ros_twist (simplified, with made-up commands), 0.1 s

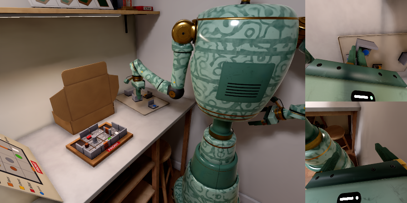R 112 -198 878, 55 65 -53, 83 -48 27, 110. L 169 509 926, 0 0 -100, 79 61 0, 5. Base. Camera -834 234 1411, 88 16 -45, 17 -98 -1

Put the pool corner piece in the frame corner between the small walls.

right_twist: {linear: {x: 0.000, y: 0.000, z: 0.000}, angular: {x: 0.00, y: 0.00, z: 0.00}}
right_gripper: {position: 0.110}
left_twist: {linear: {x: -0.070, y: 0.026, z: 0.000}, angular: {x: 0.00, y: 0.00, z: -0.73}}
left_gripper: {position: 0.000}
cmd_vel: {linear: {x: 0.000, y: 0.000}, angular: {z: 0.00}}
